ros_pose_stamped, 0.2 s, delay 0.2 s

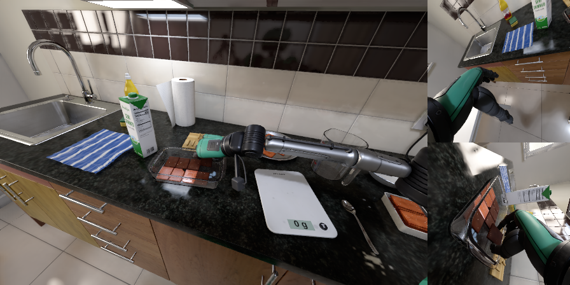R 552 -154 953, 58 -16 -80, 41 90 12, 23, tips 15 20 124, 15 74 125, 7 43 67, -10 41 59, -21 40 54. L 350 426 1137, 0 0 -100, -100 0 0, 96, tips 15 12 123, 21 -106 124, 4 -106 125, -13 -107 122, -28 -104 102. Base. Head -19 25. Camera 153 -29 1296, 79 -29 -55, -32 -95 5
right_pose: {position: {x: 0.5518, y: -0.1537, z: 0.9528}, orientation: {x: 0.219, y: 0.923, z: -0.012, w: 0.316}}
right_gripper: {position: 0.0235}
right_thumb: {thumb_x: 0.0147, thumb_y: 0.0200, thumb_z: 0.1239}
right_index: {index_x: 0.0154, index_y: 0.0735, index_z: 0.1255}
right_middle: {middle_x: 0.0067, middle_y: 0.0435, middle_z: 0.0671}
right_ring: {ring_x: -0.0096, ring_y: 0.0413, ring_z: 0.0595}
right_little: {little_x: -0.0213, little_y: 0.0399, little_z: 0.0543}
left_pose: {position: {x: 0.3504, y: 0.4262, z: 1.1372}, orientation: {x: 0.707, y: -0.707, z: 0.000, w: 0.000}}
left_gripper: {position: 0.0960}
left_thumb: {thumb_x: 0.0150, thumb_y: 0.0120, thumb_z: 0.1231}
left_index: {index_x: 0.0211, index_y: -0.1057, index_z: 0.1242}
left_middle: {middle_x: 0.0040, middle_y: -0.1062, middle_z: 0.1253}
left_ring: {ring_x: -0.0126, ring_y: -0.1069, ring_z: 0.1215}
left_little: {little_x: -0.0282, little_y: -0.1044, little_z: 0.1022}
base: {forward: 0.0000, left: 0.0000, turn_left: 0.000}
head: {pan: -0.324, tilt: 0.441}

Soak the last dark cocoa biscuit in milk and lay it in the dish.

right_pose: {position: {x: 0.5516, y: -0.1528, z: 0.9340}, orientation: {x: 0.218, y: 0.919, z: -0.010, w: 0.327}}
right_gripper: {position: 0.0086}
right_thumb: {thumb_x: 0.0149, thumb_y: 0.0229, thumb_z: 0.1236}
right_index: {index_x: 0.0157, index_y: 0.0700, index_z: 0.1251}
right_middle: {middle_x: 0.0067, middle_y: 0.0435, middle_z: 0.0670}
right_ring: {ring_x: -0.0097, ring_y: 0.0409, ring_z: 0.0599}
right_little: {little_x: -0.0213, little_y: 0.0404, little_z: 0.0533}
left_pose: {position: {x: 0.3505, y: 0.4262, z: 1.1373}, orientation: {x: 0.707, y: -0.707, z: 0.000, w: 0.000}}
